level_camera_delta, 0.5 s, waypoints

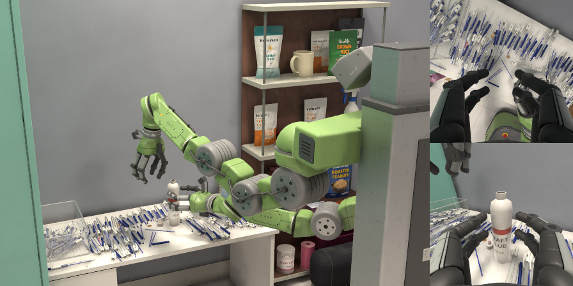R -138 750 1812, -78 8 63, 63 0 78, 49, tips 19 -32 147, 18 33 147, -18 33 147, -18 -33 146. L -231 651 1759, -13 99 12, 68 0 74, 44, tips 18 30 147, 18 -30 147, -18 -30 147, -18 30 147. Camera 867, 0 29 96, 100 1 0

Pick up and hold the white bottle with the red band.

R489501509500500500488t499504500i500495500m500491500r500508500 L500500500500500500502t500501500i500499500m500499500r500501500
